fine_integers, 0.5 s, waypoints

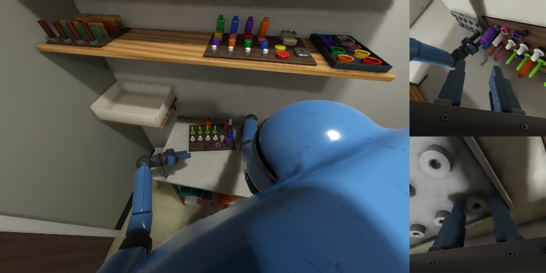R 425 -731 834, 15 -30 -94, 90 44 0, 38. L 461 -210 997, -17 -91 -36, 87 3 -50, 36. Base. Head -38 52. Camera 89 -47 1673, 48 -38 -79, -62 -78 0
42508,-73116,83370,15013,24074,-2583,3803,46132,-21026,99732,12803,18860,-14295,3580,0,0,0,-6685,9134

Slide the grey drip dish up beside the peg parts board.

42542,-73154,82987,14992,24070,-2713,3,46106,-20982,99755,12828,18866,-14296,3580,-14,8,-1,-6681,9134
